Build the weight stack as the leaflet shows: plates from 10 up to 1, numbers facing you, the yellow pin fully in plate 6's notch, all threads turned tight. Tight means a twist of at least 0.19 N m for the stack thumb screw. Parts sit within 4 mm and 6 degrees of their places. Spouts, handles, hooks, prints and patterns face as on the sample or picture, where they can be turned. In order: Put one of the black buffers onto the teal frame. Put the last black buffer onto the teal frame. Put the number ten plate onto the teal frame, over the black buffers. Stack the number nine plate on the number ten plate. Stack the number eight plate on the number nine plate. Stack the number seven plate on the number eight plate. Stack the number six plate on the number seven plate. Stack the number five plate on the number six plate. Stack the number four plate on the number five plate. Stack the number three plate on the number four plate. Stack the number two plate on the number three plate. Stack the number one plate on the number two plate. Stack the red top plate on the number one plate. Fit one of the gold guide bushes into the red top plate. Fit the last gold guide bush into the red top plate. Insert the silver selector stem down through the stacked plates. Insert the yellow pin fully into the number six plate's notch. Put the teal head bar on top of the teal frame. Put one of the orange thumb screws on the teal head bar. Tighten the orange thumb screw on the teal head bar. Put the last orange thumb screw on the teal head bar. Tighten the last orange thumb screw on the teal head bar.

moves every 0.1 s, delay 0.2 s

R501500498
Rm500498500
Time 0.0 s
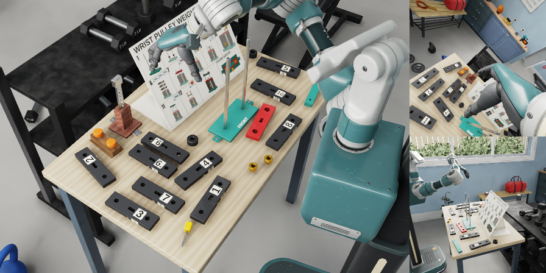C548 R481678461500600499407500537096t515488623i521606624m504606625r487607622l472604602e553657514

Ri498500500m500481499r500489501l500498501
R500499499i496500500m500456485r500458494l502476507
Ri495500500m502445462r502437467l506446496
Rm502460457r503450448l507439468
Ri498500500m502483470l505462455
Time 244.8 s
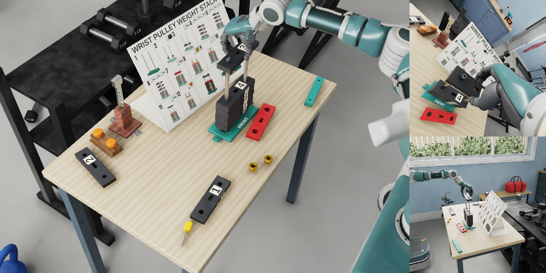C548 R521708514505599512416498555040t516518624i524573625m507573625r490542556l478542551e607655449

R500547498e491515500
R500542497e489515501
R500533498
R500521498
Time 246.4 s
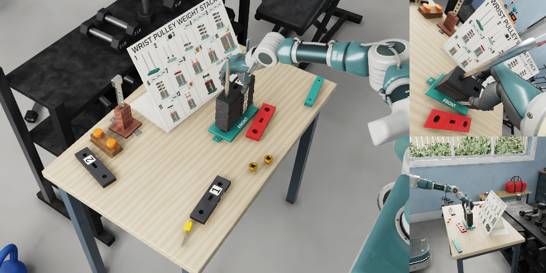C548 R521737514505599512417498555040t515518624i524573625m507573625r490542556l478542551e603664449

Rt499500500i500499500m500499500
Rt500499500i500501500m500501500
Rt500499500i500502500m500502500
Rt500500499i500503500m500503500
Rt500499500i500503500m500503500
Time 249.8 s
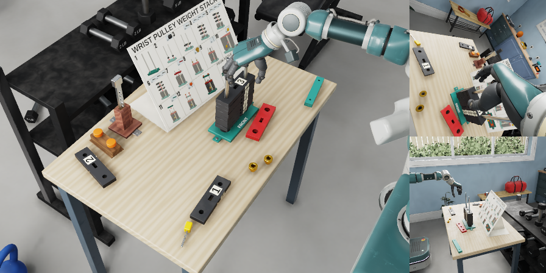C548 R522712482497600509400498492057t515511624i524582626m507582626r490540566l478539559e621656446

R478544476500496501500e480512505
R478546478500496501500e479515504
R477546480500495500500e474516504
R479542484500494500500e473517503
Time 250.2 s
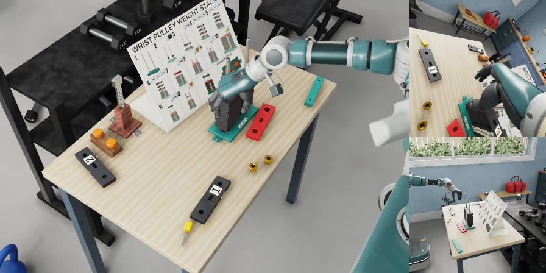C548 R513729473496600509401497487057t515511624i524582626m507582626r490540566l478539559e613661447

R481534488500494500500
R488522492
R494509495500498501500
hold
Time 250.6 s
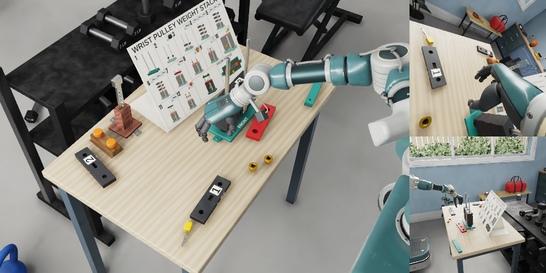C548 R505744468496600508402498480057t515511624i524582626m507582626r490540566l478539559e603667448

hold
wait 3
R500500499
hold
hold
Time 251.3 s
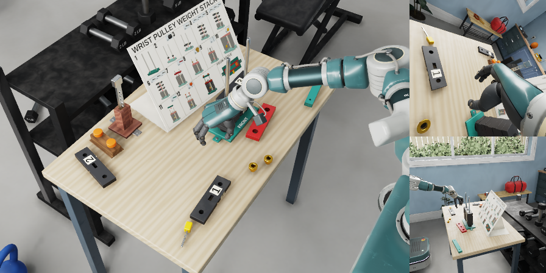C548 R505745468495600508402497479057t515511624i524582626m507582626r490540566l478539559e603668448

hold
B502498503
B506492513
B512483529
B518473544
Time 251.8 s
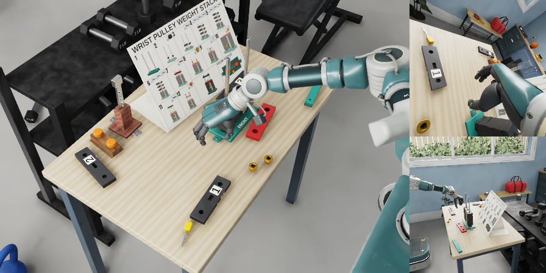C548 R503745468495600508402497478057t515511624i524582626m507582626r490540566l478539559e601668450

B524465556
B529460565
B533457572
B534456575
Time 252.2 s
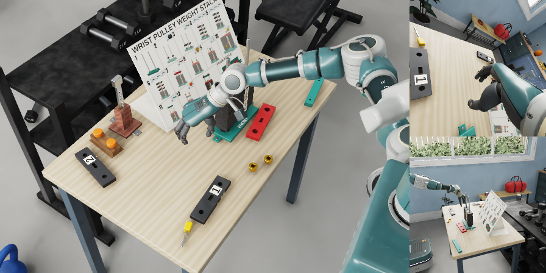C548 R485745471494600507406497466057t515511624i524582626m507582626r490540566l478539559e581668467

B533457574
B531459570
B528463563
B523468553
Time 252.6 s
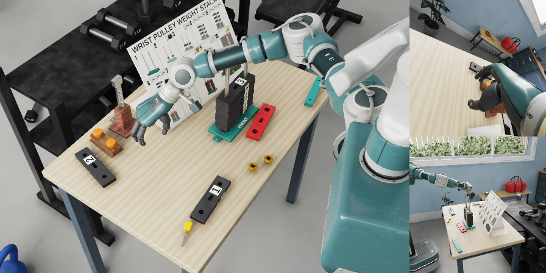C548 R453745469493600506416497446057t515511624i524582626m507582626r490540566l478539559e547668486

B517476541
B511484527
B505493512
hold
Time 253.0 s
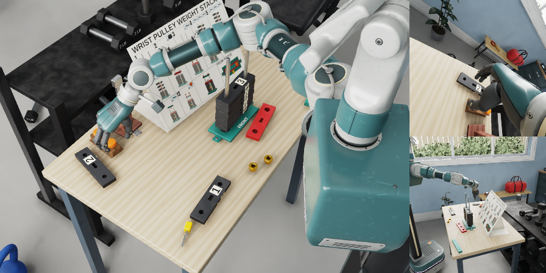C548 R432745464492600504424497435057t515511624i524582626m507582626r490540566l478539559e526667493

hold
hold
hold
hold
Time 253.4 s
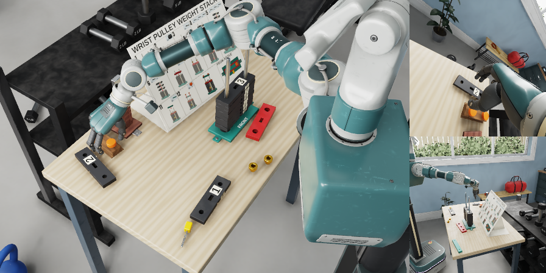C548 R431745463492600505425497434057t515511624i524582626m507582626r490540566l478539559e526668493

hold
hold
hold
R492505499
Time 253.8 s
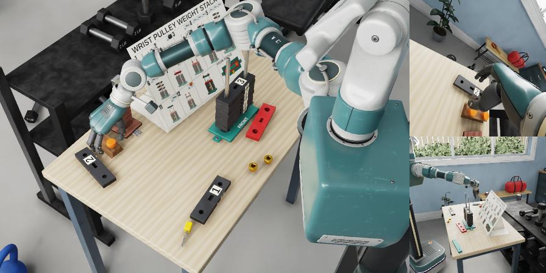C548 R430745463492600504425497434057t515511624i524582626m507582626r490540566l478539559e526668493

R482512499
R474518499
R471519500
R475516500
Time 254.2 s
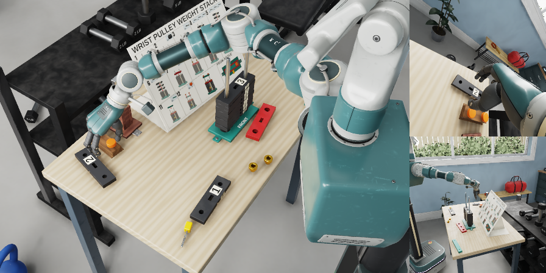C548 R425748463492600504425497434057t515511624i524582626m507582626r490540566l478539559e519672489

R481512499501500500500
R491506499
R498501499
hold
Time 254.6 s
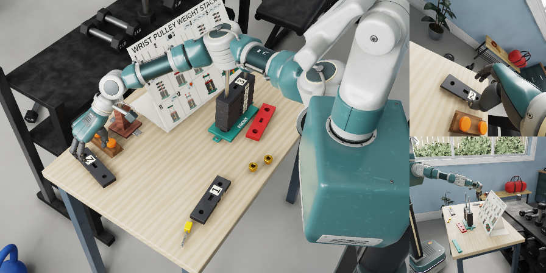C548 R415755463493600505425498434057t515511624i524582626m507582626r490540566l478539559e511677482

hold
hold
hold
R501513499
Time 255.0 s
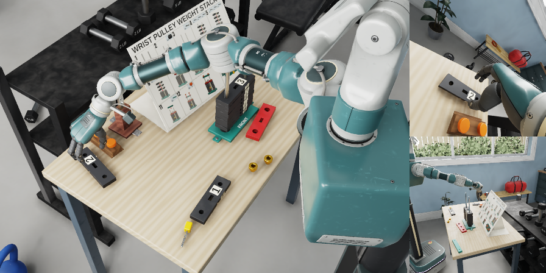C548 R415755463492600505425498434057t515511624i524582626m507582626r490540566l478539559e511677483

R501526500
R501531500
R501526499e492515487
R502521499
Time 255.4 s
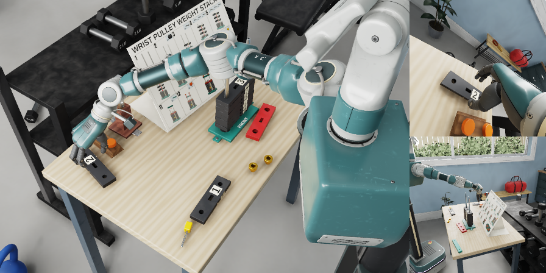C548 R415764464492600505425498434057t515511624i524582626m507582626r490540566l478539559e510683479

R502516499
R501509499
hold
hold
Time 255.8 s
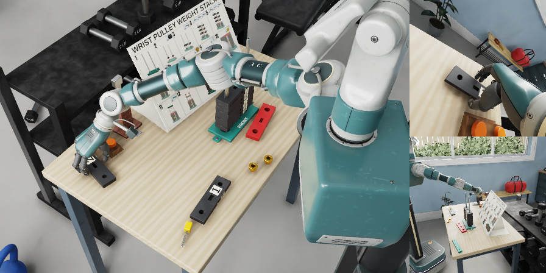C548 R415771464492600505425497434057t515511624i524582626m507582626r490540566l478539559e508687476

hold
hold
hold
R502499498
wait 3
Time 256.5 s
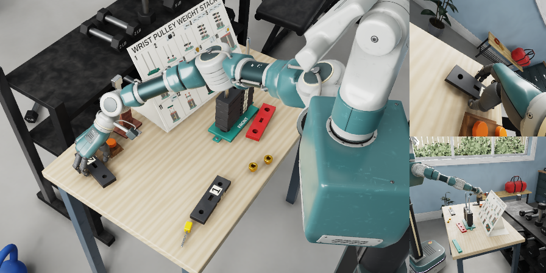C548 R415771464492600505425498434056t515511624i524582626m507582626r490540566l478539559e508687476

Rt500505500i499495500m500495500
hold
Rt500505500i500495500m500495500
Rt500504500i500498500m500499500
Rt500504500i500500499
Rt500504500i500501500
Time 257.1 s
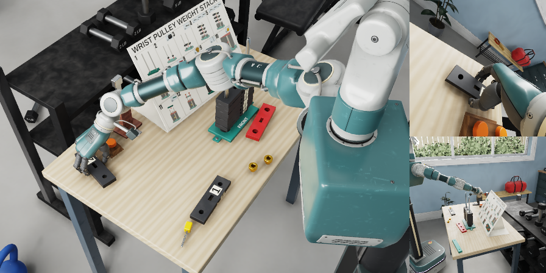C548 R415771464492600505425498434048t515515624i524578626m507578626r490540566l478539559e508687476

Rt500504500
Rt500504500
Rt500504500
Rt501500500
Rt501512498i499493499m499493498r500500499l501500499
Rt502524494i499487498m499486496r500500497l501500497
Rt503534489i499483497m499482495
Rr500500497
Rt503533489i498483497m500482495r500500497l501500498
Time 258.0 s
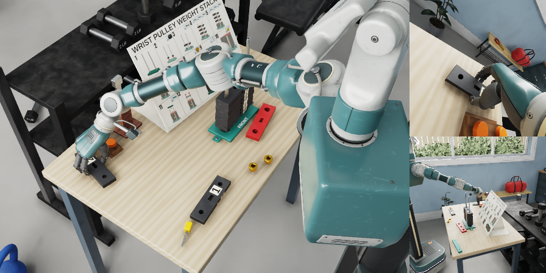C548 R415771464492600505425498434041t515521624i524577625m506577625r490540564l479539557e508687476

Rl501501498
Rr500500497l500501498
hold
Rr500501497l500500498
R501493499
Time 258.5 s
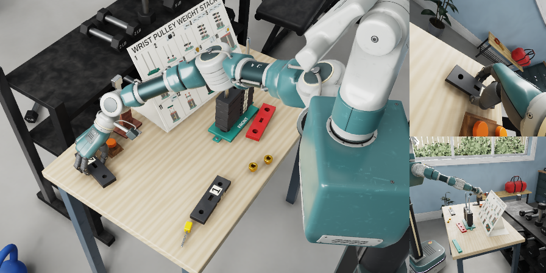C548 R415771464492600505425498434040t515522624i523576625m507576625r490540560l479540554e508687476

R501484499r500501498l500501498
R500470499
R500458499i499483496r499501498
R499448495500502501500
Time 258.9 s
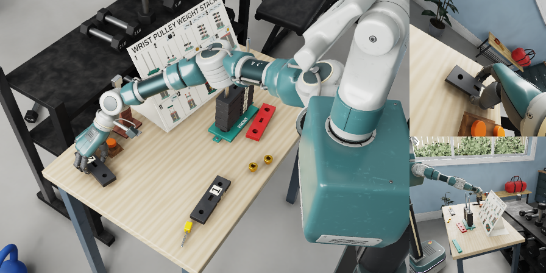C548 R415765464492600505425498434040t515521624i523576626m507576626r490541557l478541552e509684479

R498445490500505500500e504468514
R496444485500509500500t503534488r500502499l500500499e503465512
R495445482500511500500e499466508
R495446480500512500500e498469505
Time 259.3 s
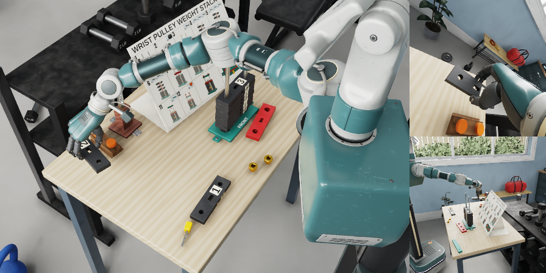C548 R414746461493600506421498439040t515521624i524576625m507576626r490542556l478542551e512670485

R494446480500513500500e497470502
R494447479500513500500e495473499
R493447477500514501500e493474497
R495450473500515500500e491477494
